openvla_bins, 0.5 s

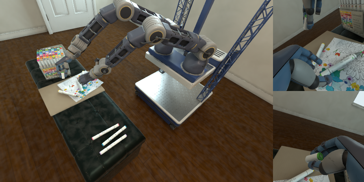R -440 -94 793, -4 96 29, -93 7 -35, 3, tips 12 29 105, 21 50 106, 5 41 103, -8 36 47. L -341 -61 869, -36 33 87, 85 -28 46, 19, tips 13 -17 104, 13 -62 106, 6 -36 62, -9 -34 55. Camera 717, 10 -66 -74

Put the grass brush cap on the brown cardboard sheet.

131 183 131 195 111 132 0 129 129 127 128 128 127 128 129 128 128 128 128 206 145 82 122 109 145 61 128 128 128 128 128 128 128 128 128 128 128 128
